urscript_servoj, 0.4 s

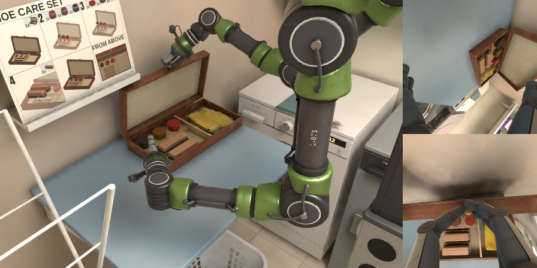R joints -4 31 79 39 -72 81, 781 -113 1182, 63 -1 -78, -2 -100 0, 6, tips 0 -18 144, 12 -1 144, -12 11 147. L joints 26 -11 97 85 -63 103, 504 213 1032, 45 -54 -71, 69 -29 66, 126, tips 0 103 127, 12 -101 129, -12 -100 130. Torso joints 839. Base. Camera -179 808 1815, 53 -61 -59, -75 -66 -1
servoj([-0.0718, 0.5340, 1.3789, 0.6756, -1.2547, 1.4194]) # right
rq_move(243) # right
set_thumb([0.000, -0.018, 0.144]) # right
set_index([0.012, -0.001, 0.144]) # right
set_middle([-0.012, 0.011, 0.147]) # right
servoj([0.4548, -0.1940, 1.6922, 1.4790, -1.0995, 1.7918]) # left
rq_move(0) # left
set_thumb([0.000, 0.103, 0.127]) # left
set_index([0.012, -0.101, 0.129]) # left
set_middle([-0.012, -0.100, 0.130]) # left
set_torso([0.839])
set_base([0.000, 0.000, 0.0000])

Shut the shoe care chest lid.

servoj([-0.0735, 0.5021, 1.4178, 0.6708, -1.2679, 1.4333]) # right
rq_move(255) # right
set_thumb([0.000, -0.009, 0.141]) # right
set_index([0.012, 0.002, 0.146]) # right
set_middle([-0.012, -0.007, 0.139]) # right
servoj([0.4536, -0.1921, 1.6907, 1.4780, -1.0983, 1.7933]) # left
set_thumb([0.000, 0.103, 0.126]) # left
set_index([0.012, -0.102, 0.128]) # left
set_middle([-0.012, -0.103, 0.128]) # left
set_base([0.000, 0.000, 0.0002])
